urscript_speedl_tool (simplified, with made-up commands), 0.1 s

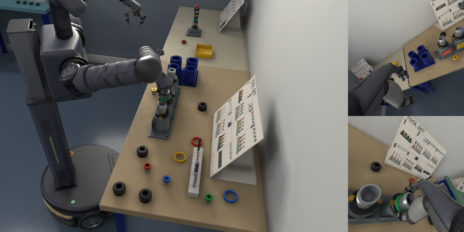R 5 807 1101, 0 100 -1, 85 0 -53, 47, tips 15 16 125, 24 77 125, 6 78 125, -10 43 56, -22 41 51. L -184 634 1551, 0 100 0, -100 0 -5, 46, tips 15 -16 124, 24 -77 125, 6 -78 125, -10 -40 66, -21 -39 59. Base. Camera 937, 4 65 76, 100 -6 0

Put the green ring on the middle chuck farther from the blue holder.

right: speedl(in_tool([-0.001, -0.001, -0.034, 0.00, 0.00, 0.00]), a=5)
right: rq_move(124)
right: set_thumb([-0.002, -0.016, 0.001])
right: set_index([0.000, 0.013, 0.001])
right: set_middle([0.000, 0.013, 0.002])
right: set_ring([0.000, 0.000, 0.000])
right: set_little([0.000, 0.000, 0.000])
left: speedl(in_tool([0.000, 0.000, 0.000, 0.00, 0.00, 0.00]), a=5)
left: rq_move(131)
left: set_thumb([0.000, 0.000, 0.000])
left: set_index([0.000, 0.000, 0.000])
left: set_middle([0.000, 0.000, 0.000])
left: set_ring([0.000, 0.000, 0.000])
left: set_little([0.000, 0.000, 0.000])
set_base([0.000, 0.000, 0.00])
